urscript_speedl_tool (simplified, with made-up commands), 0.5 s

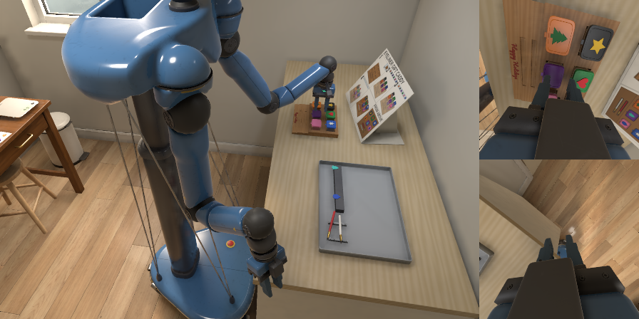R 76 880 463, 18 96 -22, -76 0 -64, 28. L 371 921 1383, 0 100 1, 99 0 -16, 35. Base. Camera 1840, -1 67 74, 100 1 0

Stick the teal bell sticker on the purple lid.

right: speedl(in_tool([0.000, 0.000, 0.000, 0.00, 0.00, 0.00]), a=5)
right: rq_move(180)
left: speedl(in_tool([-0.267, 0.049, 0.000, -0.14, 0.04, -0.01]), a=5)
left: rq_move(160)
set_base([0.000, 0.000, 0.000])
